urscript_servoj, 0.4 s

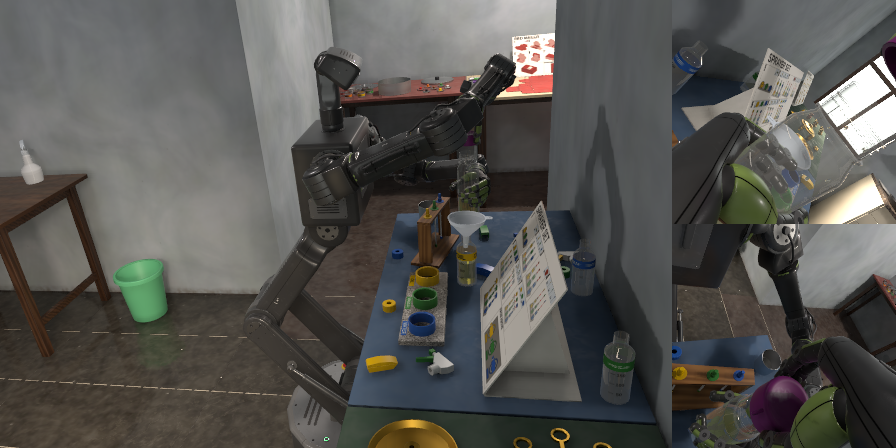R joints 112 6 -83 67 141 -91 -64, 392 80 1173, 0 1 -100, -69 72 0, 47, tips 15 15 124, 24 76 125, 7 78 125, -10 43 56, -22 42 51. L joints 30 41 -33 105 128 -59 19, 372 48 1023, -65 -76 -4, -76 65 3, 28, tips 14 -13 123, 22 -64 128, 4 -47 124, -12 -55 121, -27 -73 109. Torso joints 404. Base. Camera 392 -1496 1642, -23 88 -41, 97 20 -11
servoj([1.9476, 0.1041, -1.4518, 1.1683, 2.4611, -1.5805, -1.1148]) # right
rq_move(130) # right
set_thumb([0.015, 0.015, 0.124]) # right
set_index([0.024, 0.076, 0.125]) # right
set_middle([0.007, 0.078, 0.125]) # right
set_ring([-0.010, 0.043, 0.056]) # right
set_little([-0.022, 0.042, 0.051]) # right
servoj([0.5182, 0.7176, -0.5840, 1.8294, 2.2331, -1.0374, 0.3387]) # left
rq_move(182) # left
set_thumb([0.014, -0.013, 0.123]) # left
set_index([0.022, -0.064, 0.128]) # left
set_middle([0.004, -0.047, 0.124]) # left
set_ring([-0.012, -0.055, 0.121]) # left
set_little([-0.027, -0.073, 0.109]) # left
set_torso([0.404])
set_base([0.000, 0.000, 0.0000])

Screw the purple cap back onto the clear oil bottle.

servoj([1.9635, 0.0483, -1.4722, 1.1052, 2.4548, -1.6350, -1.0981]) # right
rq_move(168) # right
set_thumb([0.020, 0.058, 0.110]) # right
set_index([0.022, 0.055, 0.120]) # right
set_middle([0.006, 0.057, 0.119]) # right
set_ring([-0.010, 0.042, 0.056]) # right
set_little([-0.021, 0.042, 0.051]) # right
servoj([0.5192, 0.7199, -0.5834, 1.8309, 2.2327, -1.0378, 0.3394]) # left
rq_move(222) # left
set_thumb([0.017, -0.044, 0.118]) # left
set_index([0.019, -0.034, 0.118]) # left
set_middle([0.004, -0.043, 0.122]) # left
set_ring([-0.012, -0.053, 0.120]) # left
set_base([0.000, 0.000, -0.0001])
